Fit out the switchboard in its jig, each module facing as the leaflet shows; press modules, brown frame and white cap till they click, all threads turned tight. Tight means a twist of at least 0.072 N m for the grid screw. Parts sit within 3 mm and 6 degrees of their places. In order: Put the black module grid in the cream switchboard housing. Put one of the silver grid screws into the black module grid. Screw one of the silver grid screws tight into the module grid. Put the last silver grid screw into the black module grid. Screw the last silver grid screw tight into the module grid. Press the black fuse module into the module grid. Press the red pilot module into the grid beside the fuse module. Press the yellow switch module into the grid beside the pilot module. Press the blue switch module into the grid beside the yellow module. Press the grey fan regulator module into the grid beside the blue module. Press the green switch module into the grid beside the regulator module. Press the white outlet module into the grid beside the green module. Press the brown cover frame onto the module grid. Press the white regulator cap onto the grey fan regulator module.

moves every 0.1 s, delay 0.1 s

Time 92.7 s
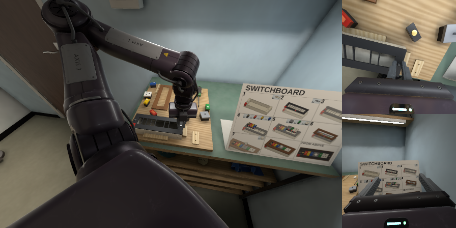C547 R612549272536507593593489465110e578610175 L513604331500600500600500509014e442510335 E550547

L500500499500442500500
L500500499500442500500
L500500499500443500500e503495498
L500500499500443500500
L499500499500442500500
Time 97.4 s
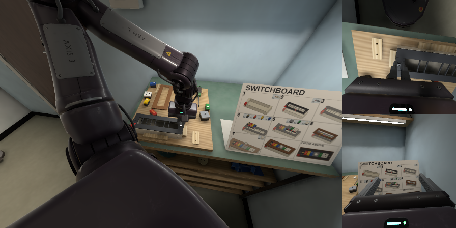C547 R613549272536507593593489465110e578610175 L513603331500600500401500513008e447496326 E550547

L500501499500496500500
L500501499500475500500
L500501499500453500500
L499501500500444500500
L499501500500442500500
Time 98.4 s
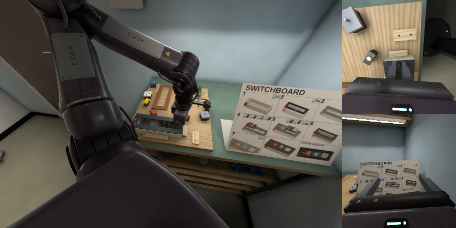C547 R613549272536507593593489465110e578610175 L513603331500600500478500402014e444502331 E550547

L498501500500442500500
L499501499500443500500
L499500499500442500500
L500500500500442500500
L500500499500442500500
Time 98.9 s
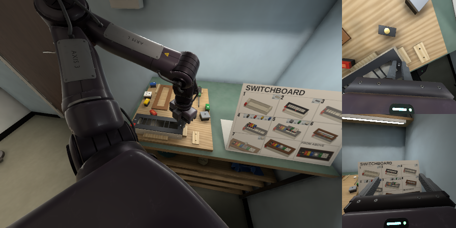C547 R613549272536507593593489465110e578610175 L513603331500600500577500437014e443506333 E550547

L499500499500442500500
L499500499500442500500e500508505
L500500499500442500500
L499500500500442500500
L499500499500442500500
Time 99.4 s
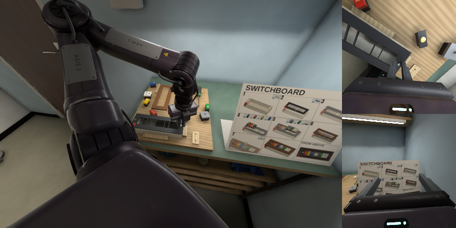C547 R613549272536507593593489465110e578610175 L513603331500600500591500541014e442510335 E550547

L500500499500442500500
L500500499500443500500e503497499
L500500499500443500500
L500500499500442500500
L499500500500442500500
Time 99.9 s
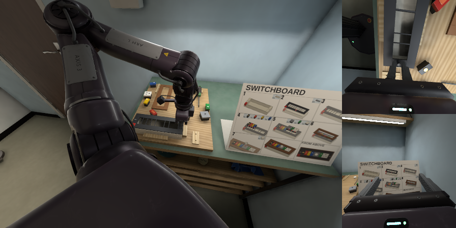C547 R613549272536507593593489465110e578610175 L513603331500600500504500600014e442511336 E550547

L499500500500442500500
L500500499500446500486
L499500499500467500500
L499500499500489500500
hold
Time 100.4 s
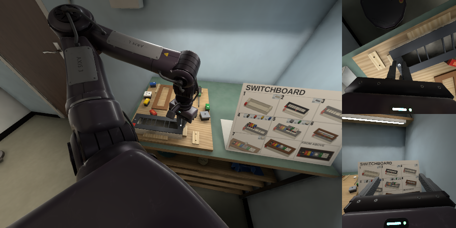C547 R613549272536507593593489465110e578610175 L513603331500600500421500562014e442513337 E550547

hold
hold
L499500500500504500500
L499500500500524500500
L499500499500547500500
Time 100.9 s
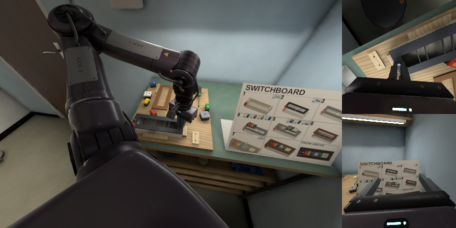C547 R612549272536507593593489465110e578610175 L513603331500600500425500566008e442512337 E550547

L499500499500557499500
L499500499500558500500
L499500499500557500500
L499500499500557500500e503496499
L499500499500558500500
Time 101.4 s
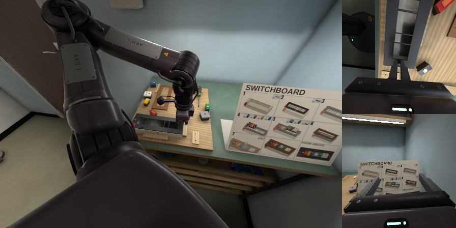C547 R612549272536507593593489465110e578610175 L513603331500600500522500598008e442509335 E550547

L500500499500558500500
L500500499500558500500
L499500499500558500500
L499500499500558500500
L499500499500558500500
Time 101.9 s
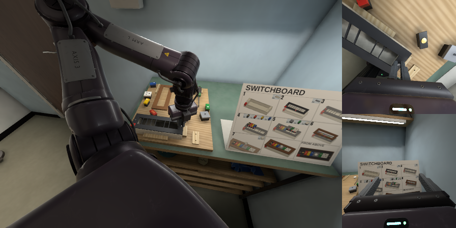C547 R613549272536507593593489465110e578610175 L513603331500600500597500524008e443506333 E550547

L499500499500557500500
L499500499500558500500
L499501499500558500500
L499501499500558500500
L499501499500558500500e504495497
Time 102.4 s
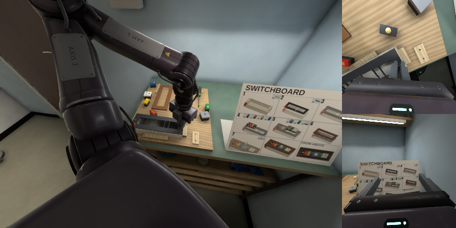C547 R613549272536507593593489465110e578610175 L513603331500600500565500424008e445502331 E550547

L499501500500558500500
L499501500500557500500
L499501500500558500500
L499501500500558500500e501501502
L499501500500558500500
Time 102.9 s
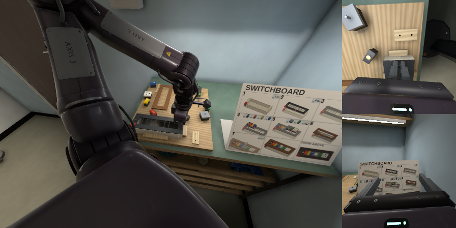C547 R613549272536507593593489465110e578610175 L513603331500600500461500408008e446498328 E550547

L499501500500558500500e504497499
L499501499500558500500e502501502
L499501499500558500500e500504504
L499501500500553500500
L499501500500533500500
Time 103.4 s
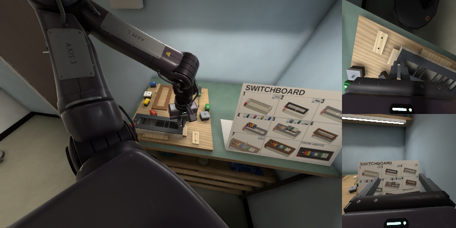C547 R613549272536507593593489465110e578610175 L513603331500600500400500493008e446498328 E550547

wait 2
L499501500500500500500
hold
L499501500500500500510
L499501500500499500506
L499501500500499500500
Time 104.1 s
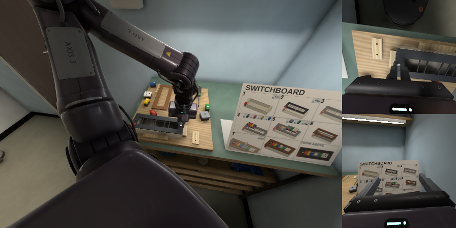C547 R613549272536507593593489465110e578610175 L513603331500600500401500513008e446497328 E550547

hold
L500501499500496500500
L499501499500477500500
L499501499500457500500
L499501500500448500500
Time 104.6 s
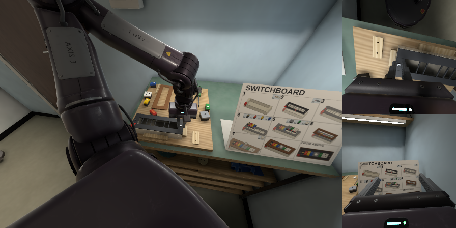C547 R613549272536507593593489465110e578610175 L513603331500600500400500498014e446498328 E550547

L499501500500446500500
L499501500500446500500
L499501500500447500500
L499501500500447500500
L499501500500447500500e498510507
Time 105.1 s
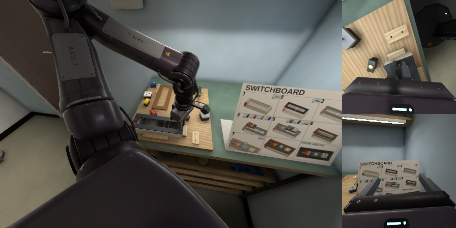C547 R613549272536507593593489465110e578610175 L513603331500600500448500414014e445502331 E550547

L498501500500447500500
L498501499500447500500
L499501499500447500500
L499501499500447500500
L500501500500447500500
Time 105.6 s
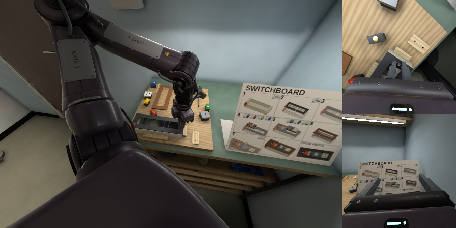C547 R613549272536507593593489465110e578610175 L513603331500600500545500411014e443506333 E550547

L500501500500447500500
L498501499500446500500
L498501499500446500500
L499501499500447500500e501507505
L500501499500451500486
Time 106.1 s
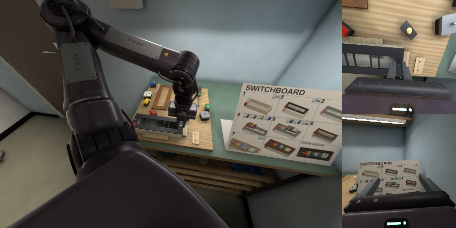C547 R612549272536507593593489465110e578610175 L513603331500600500600500492014e442509335 E550547

L500501499500470500500
L500501499500489500500
hold
L500501499500504500500
L500501499500523500500
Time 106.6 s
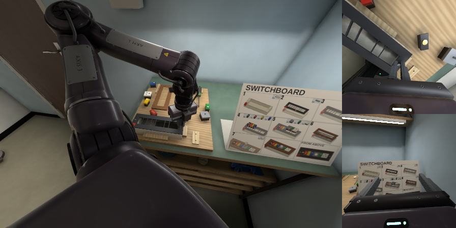C547 R613549272536507593593489465110e578610175 L513603331500600500592500539008e442511336 E550547

L500501499500543500500
L500501499500553500500
L499501499500555500500e503496499
L499501499500555500500
L499501499500554500500
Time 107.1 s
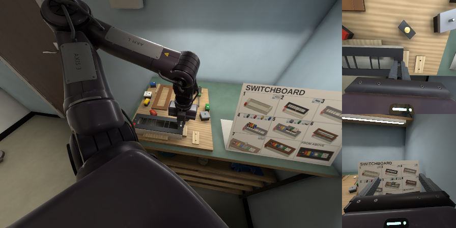C547 R613549272536507593593489465110e578610175 L513603331500600500594500467008e443509335 E550547

L499501499500554500500
L499501499500555500500
L499501499500555500500
L499501499500554500500
L499501499500554500500e503496497
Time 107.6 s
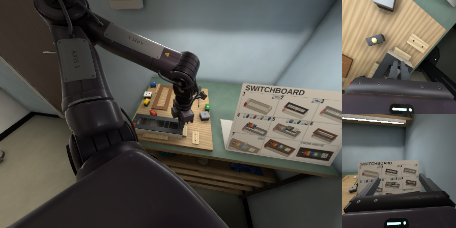C547 R613549272536507593593489465110e578610175 L513604331500600500522500402008e444505333 E550547

L499501500500554500500
L499501500500555500500
L499501500500555500500
L499501500500554500500
L499501500500554500500
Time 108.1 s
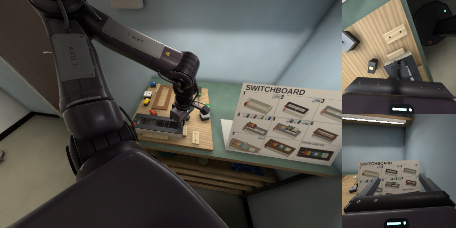C547 R613549272536507593593489465110e579610175 L513603331500600500428500430008e445501331 E550547

L499501500500555500500
L499501499500551500500
L499501499500532500500
L499501499500512500500
hold
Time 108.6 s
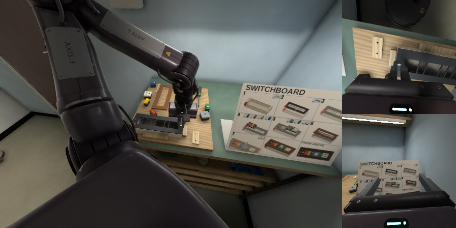C547 R613549272536507593593489465110e579610175 L513603331500600500400500510008e446497327 E550547

hold
L499501500500500500510
L499501500500500500506
hold
hold
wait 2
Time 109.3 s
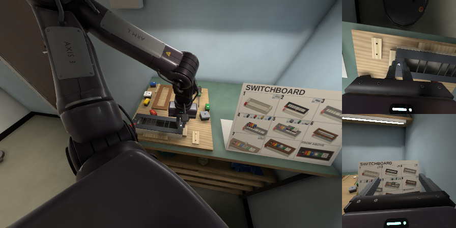C547 R613549272536507593593489465110e579610175 L513603331500600500401500512014e446497327 E550547

L500501499
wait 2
L500492501500496500500
L501485503500489500540
L503487507500476500540
L504494510500464500540
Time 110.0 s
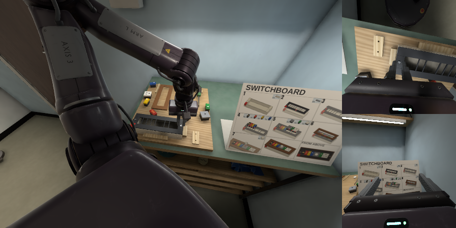C547 R613549272536507593593489465110e578610175 L513600332500600500400500504014e445497326 E550547

L504498512500459500540e504507509
L505499513501458500540
L504500513501458500537
L504499512500458499500
L505499512500458499500
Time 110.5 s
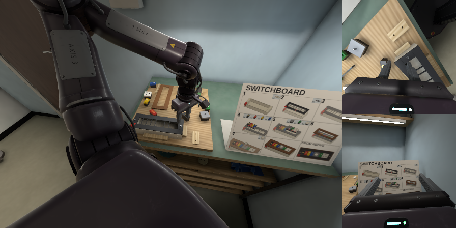C547 R613549272536507593593489465110e578610174 L516599339500600500425500434050e447500329 E550547

L504499512500457500500
L504500512500457500500
L505500512500458500500
L505499512501458500500
L504499512501458500500
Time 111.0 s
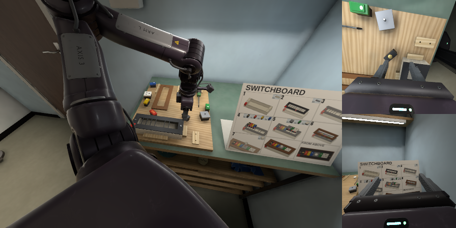C547 R612549272536507593593489465110e578610175 L519599346500600500497500400058e449502333 E550547

L504500511500461500500e507507508
L503502510500465500500e507508508
L502507507500476500500
L501510503500487500500
L500507500500494500500
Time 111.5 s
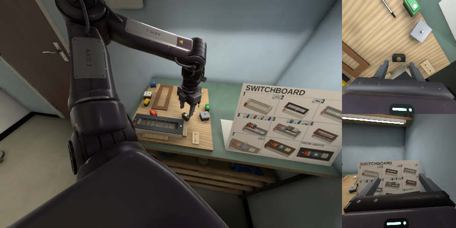C547 R612549272536507593593489465110e578610174 L521601352500600500560500420058e452506336 E550547

hold
hold
hold
L500506499
L500513499501500500500
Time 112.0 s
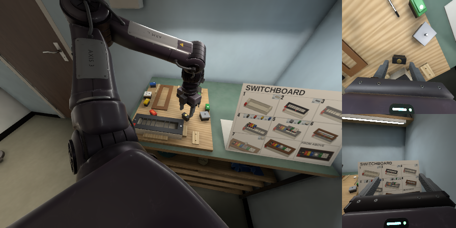C547 R612549272536507593593489465110e578610175 L521603352500600500564500423058e452507337 E550547

L500515499
L500512499
L499507499
hold
hold
